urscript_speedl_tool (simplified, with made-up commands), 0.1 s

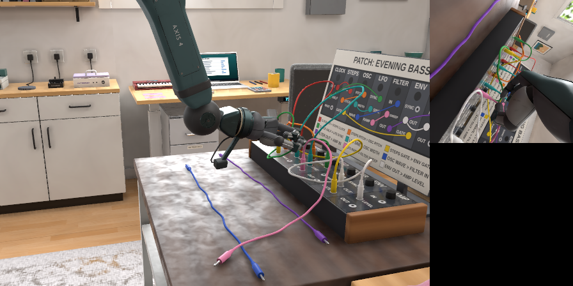R 193 263 882, 91 30 -31, 32 0 95, 6, tips 18 32 107, 18 63 108, 6 43 74. Camera 1188, 0 28 96, 100 1 0

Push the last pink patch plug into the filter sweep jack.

speedl(in_tool([-0.061, 0.003, -0.138, -0.03, 0.44, 0.19]), a=5)
rq_move(234)
set_thumb([0.000, 0.000, 0.000])
set_index([0.000, 0.000, 0.000])
set_middle([0.000, 0.000, 0.000])
